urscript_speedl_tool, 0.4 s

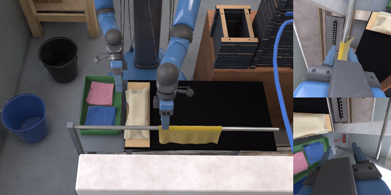R -108 1273 842, 10 67 -74, 8 -75 -66, 64. L 84 1172 618, 0 93 -37, 1 37 93, 41. Base. Camera 1542, 1 85 53, 100 -1 0

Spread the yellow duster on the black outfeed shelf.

speedl(in_tool([0.000, 0.000, 0.000, 0.00, 0.00, 0.00]), a=5) # right
rq_move(81) # right
speedl(in_tool([-0.037, 0.029, -0.042, 0.13, 0.01, 0.04]), a=5) # left
rq_move(125) # left
set_base([0.000, 0.000, 0.000])
